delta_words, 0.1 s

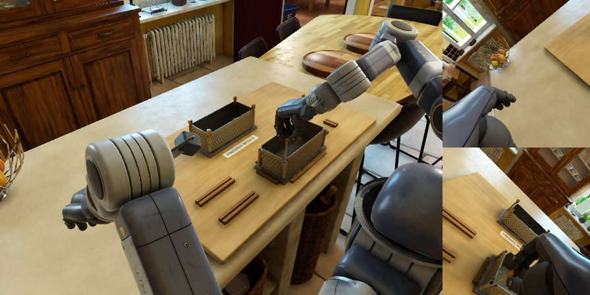R 172 494 707, 2 100 9, -72 -5 69, 7, tips 15 36 124, 21 60 125, 4 57 126, -13 52 121, -28 55 109. L -165 408 325, 0 100 0, 75 0 -66, 96, tips 15 12 123, 21 -106 124, 4 -106 125, -13 -107 122, -28 -104 102. Base. Camera 677, -1 60 80, 100 1 0

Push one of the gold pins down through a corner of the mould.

R left 1 down 6 near 3 tipaway 0 close 7t500508498i500496499m500498499r500500500l500500500 L left 1 B500500500
